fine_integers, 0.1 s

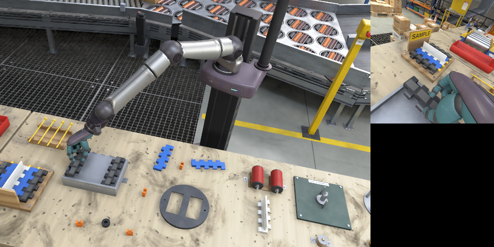R 772 -342 75, 27 17 -95, 57 -82 2, 10, tips 15 29 124, 16 64 126, 6 45 63, -10 43 56, -22 42 51. Base. Camera 1429 336 1163, -68 -25 -68, -44 89 11
77210,-34219,7547,-28796,-9142,-4804,1036,1527,2898,12414,1567,6407,12552,650,4460,6303,-979,4309,5640,-2176,4157,5140,0,0,0

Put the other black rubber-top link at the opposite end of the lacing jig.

77071,-34399,6559,-28844,-9025,-4649,0,1712,4080,12099,1728,5203,12216,643,4473,6346,-1028,4289,5663,-2142,4158,5137,-7,-26,0
